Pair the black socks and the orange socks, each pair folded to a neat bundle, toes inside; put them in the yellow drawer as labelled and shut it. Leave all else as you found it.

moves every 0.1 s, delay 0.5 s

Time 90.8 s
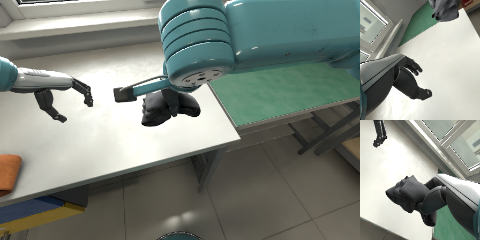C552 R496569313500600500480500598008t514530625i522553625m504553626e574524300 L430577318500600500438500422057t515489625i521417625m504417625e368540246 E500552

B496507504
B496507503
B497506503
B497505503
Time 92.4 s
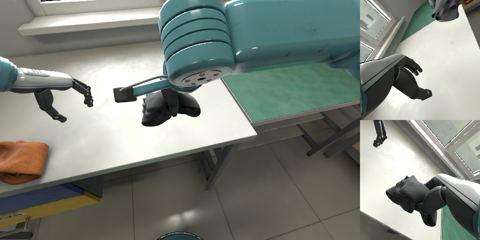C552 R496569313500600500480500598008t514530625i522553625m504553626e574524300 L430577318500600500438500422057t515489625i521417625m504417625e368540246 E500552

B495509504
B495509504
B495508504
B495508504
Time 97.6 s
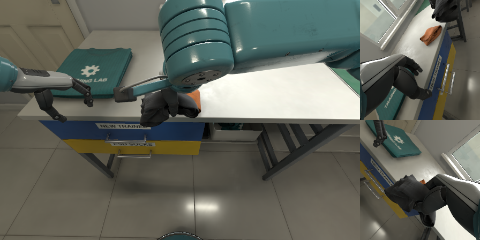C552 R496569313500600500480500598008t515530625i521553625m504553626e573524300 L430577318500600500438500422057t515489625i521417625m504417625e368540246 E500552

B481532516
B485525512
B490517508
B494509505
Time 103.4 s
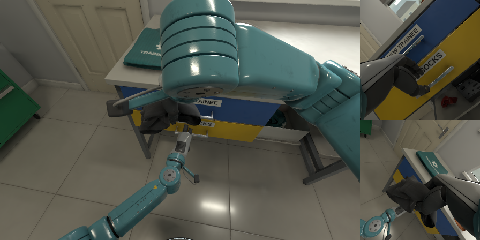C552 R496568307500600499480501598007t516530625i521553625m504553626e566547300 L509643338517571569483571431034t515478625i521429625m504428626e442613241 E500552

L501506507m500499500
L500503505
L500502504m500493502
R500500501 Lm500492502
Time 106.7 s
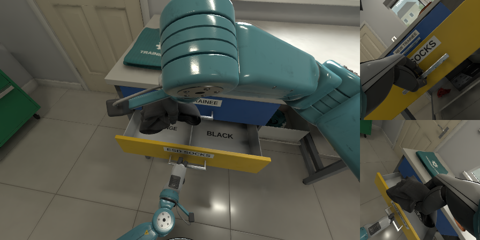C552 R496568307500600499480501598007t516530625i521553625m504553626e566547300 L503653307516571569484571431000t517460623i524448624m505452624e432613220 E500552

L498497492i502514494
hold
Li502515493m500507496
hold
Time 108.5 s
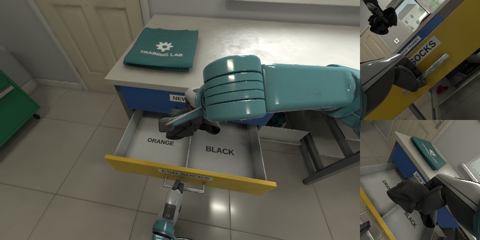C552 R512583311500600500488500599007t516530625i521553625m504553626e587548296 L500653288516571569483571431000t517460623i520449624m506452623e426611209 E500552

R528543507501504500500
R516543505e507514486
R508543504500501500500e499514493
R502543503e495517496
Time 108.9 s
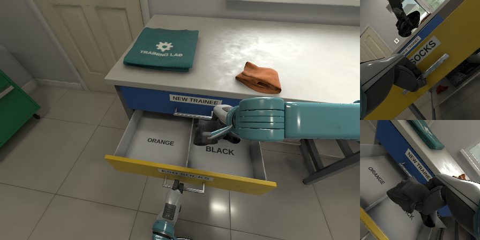C552 R532602316500600500497500600007t515530624i521553625m504553626e606556283 L500653288517571569483571431000t516460623i520449624m505452623e426611209 E500552

R500543503e492519497
R500543503e491519497 Lt499481492i500514494m500508494
R500542503e491518498
R501540502e490517498
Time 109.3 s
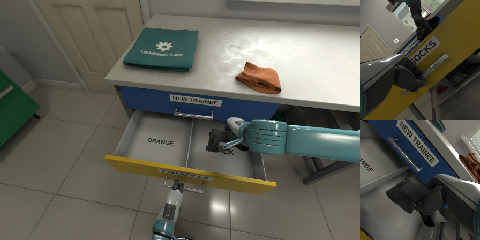C552 R544621319500600500502500600007t515530624i521553625m504553626e614562274 L500653288517571569483570431000t516460623i520449624m504452623e426611209 E500552

R501534502e491515498 Li496512495m502506496
R500522501e493510498
R500512500e496506499
Lt499481492i497514493m502507495
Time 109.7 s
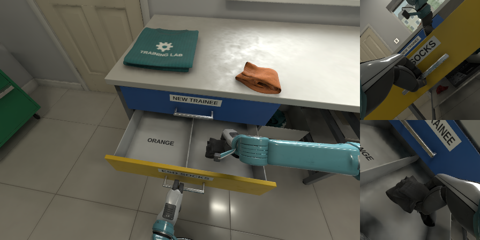C552 R545640321501600500503500600007t515530624i521553625m504553626e611570272 L500653288516571569483571431000t516460623i521449624m504453623e426611209 E500552

R500501500
R500499500
hold
hold
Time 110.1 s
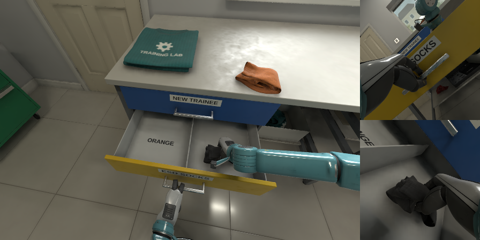C552 R546654321501600499503501600007t515530624i521553625m504553626e607576272 L500653288517571569484571431000t516460623i523448624m503453623e426611209 E500552

hold
hold
hold
hold
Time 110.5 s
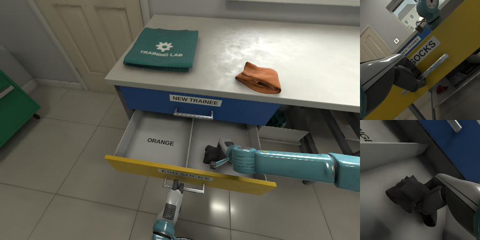C552 R545655322500600500503500600007t515530624i521553625m504553626e607577272 L501653288517571569483571431000t515460623i519449624m503453623e426611209 E500552

hold
hold
hold
Lt499482492m502508494
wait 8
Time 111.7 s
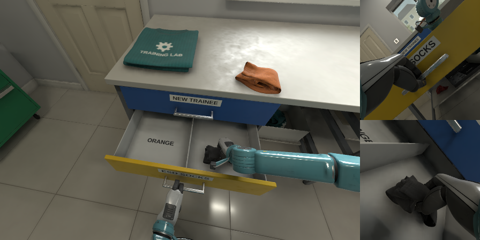C552 R545655322500600500503500600007t515530624i521553625m504553626e607577271 L501653288517571569483570431000t515460623i519449624m505453622e426611209 E500552

hold
hold
Lm500509493
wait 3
Rt501514496i499495498m500499499
Rt500490503i500520504m500523504
Rt501469501i500543501m500540502
Rt501461499i500544499m500542500
Rt501469496i499533495
Rt500483496i500515496m500516496
hold
Ri500501500
hold
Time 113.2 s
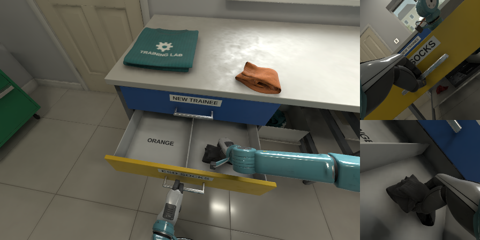C552 R545655322500600500503500600040t515519627i522574629m504575629e607577271 L501653288517571569483570431000t515460623i519449624m505453622e426611209 E500552

hold
hold
hold
hold
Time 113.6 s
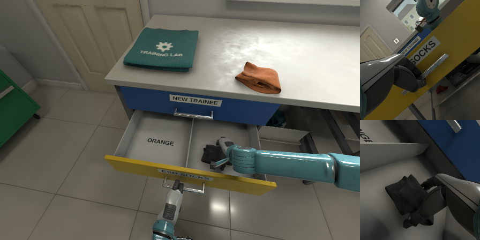C552 R545655322500600500503500600096t515488623i521606624m504604626e607577271 L501653288517571569483570431000t515460623i519449624m505453622e426611209 E500552

hold
R501493499
R500484499
R500477499
R500475499
R500472497e507487503
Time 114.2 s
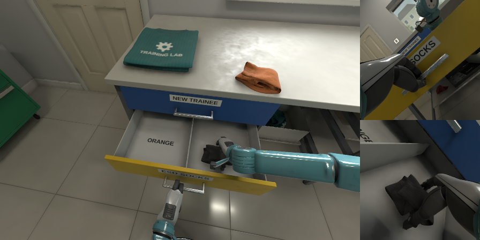C552 R545655322500600500503500600096t515487623i521606624m504606625e607577271 L501653288517571569483570431000t515460623i519449624m505453622e426611209 E500552

R499467496e507484503
R499458494e509482502 Li500513495m500510493
R498448492e510479502
R500441491500501500500e509476504
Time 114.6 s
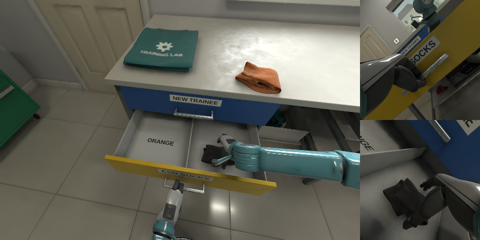C552 R546648321500600500503500600096t515487623i521606624m504606625e609575271 L501653288517571569483571431000t515460623i519449624m505453622e426611209 E500552

R501438494500503500500e507474505 Li501515493
R504437497500505500500e505473506
R506436499500506500500e503471507
R507437500499506499500e501471508
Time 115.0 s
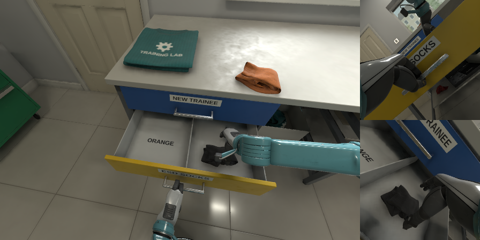C552 R545632319500600500503500600096t515487623i521606624m504606625e612568272 L501653288517571569483571431000t515460623i519448624m505453622e426611209 E500552

R506437501499506499500e498470509
R507437502500507500500e499470507
R508438503500507500500e496470507
R513447514500508500500e496475505
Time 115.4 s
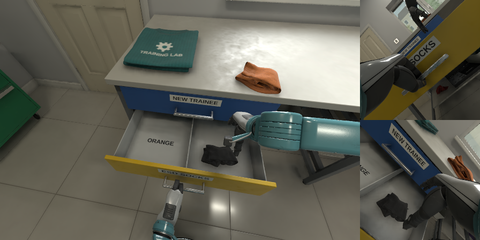C552 R546606317500600501508499600096t515487623i521606624m504606625e616557274 L501653288517571569483571431000t515460623i518449624m505453622e426611209 E500552

R520461531500510500500e497482503
R526478544500511500500e498490502
R529491552500511500500
R529500555500511499500
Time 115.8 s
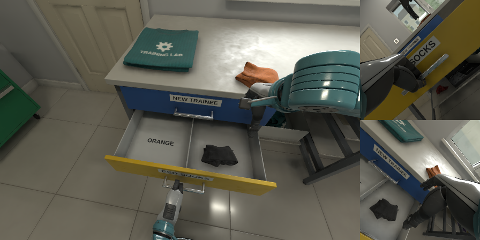C552 R550579318500600500518500598096t515487623i521606624m504606625e616545277 L501653288517571569483571431000t515460623i518449624m505453622e426611209 E500552

R529505556501511499500
R526511551501510499500
R521517544501508499500
R514518533501506499500 Li502515493m500509494
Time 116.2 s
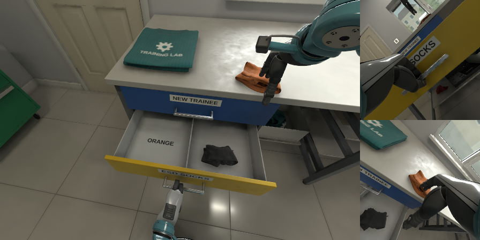C552 R559565332500600500532501595096t515487623i521606624m504606625e615537278 L501653288517571569483571431000t515460623i518449624m505453622e426611209 E500552

R509515521e494503505
R505509511502501500500
Lt503480492i503513494
hold
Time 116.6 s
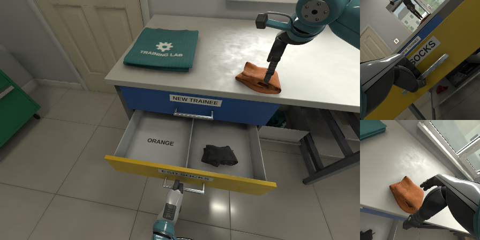C552 R570567354500600499546501589096t515487623i521606624m504606625e610538283 L501653288517571568483570431000t515460623i518449624m505453622e426611209 E500552

Lt501480492
Lt500479492i495511495m499509494
hold
Lm499508495
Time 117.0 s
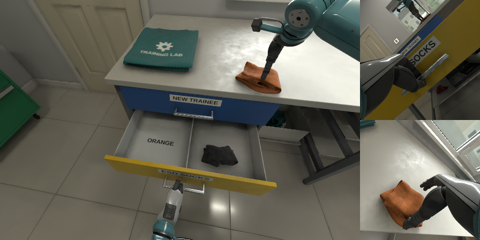C552 R574572362500600500549500587096t515487623i521606624m504606625e607539285 L501653288517571569483570431000t515461623i518450623m506453622e426611209 E500552

Li499514494m500507495
hold
hold
L501497497i496514493m502506497
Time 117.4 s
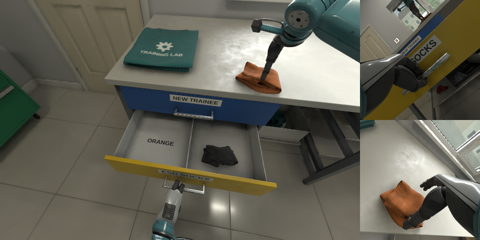C552 R574573363500600500549500587096t515487623i521606624m504606625e607539285 L500653288516571569484570431000t517460623i522450624m505454622e426611209 E500552

hold
Lt501479491i494515492m501506496
Lt501479491i494514493m498507495
hold
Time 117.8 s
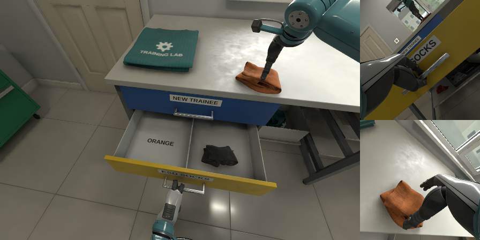C552 R574573362500600500549500587096t515487623i521606624m504606625e607539285 L500653288516571569483571431000t517460623i524449624m503455622e426611209 E500552

hold
hold
hold
Li498515492
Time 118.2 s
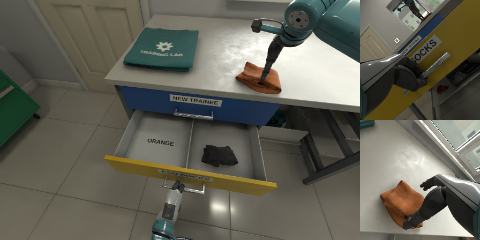C552 R574573362500600500549500587096t515487623i521606624m504606625e607539285 L500653288516571569484571431000t518460623i525450624m507455622e426611209 E500552

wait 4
Lt503480492i499515493m499506496
hold
hold
Lt504479491m502505497
hold
hold
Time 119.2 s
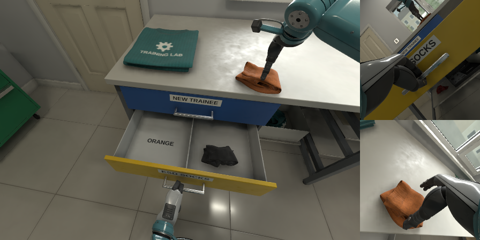C552 R574573362500600500549500587096t515487623i521606624m504606625e607539285 L500653288516571569483570431000t517460623i521450623m506455622e426611209 E500552

hold
hold
hold
hold
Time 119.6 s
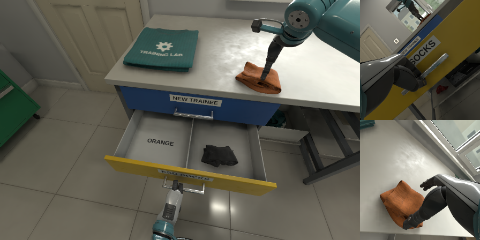C552 R573573362500600500549500587096t515487623i521606624m504606625e607539285 L500653288516571568483570431000t515460623i518450624m504455622e426611209 E500552

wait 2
R500508500
R500516500
R500521499 Lt505479491i501517492m499506496
R500521499
R500519500
R500515500 Li499518491m502504498
